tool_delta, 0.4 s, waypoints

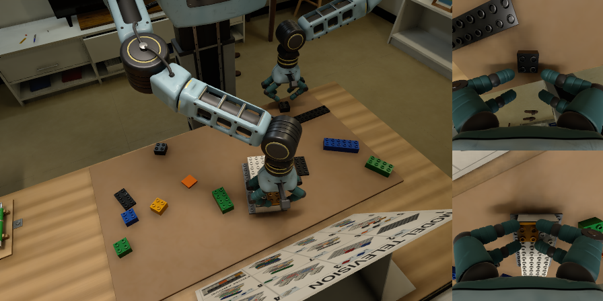R 87 642 392, 1 100 0, -100 1 -8, 20, tips 19 -18 109, 19 18 109, -19 18 109, -19 -18 109. L 157 648 784, 0 100 0, -99 0 -12, 33, tips 19 25 109, 19 -25 109, -19 -25 109, -19 25 109. Base. Camera 682, -4 75 66, 100 5 0

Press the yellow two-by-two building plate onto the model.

R500501516499499500485t500508495i500487491m500487492r500512492 L501500500500500500499t500500500i500500500m500499500r500500500 B500500500
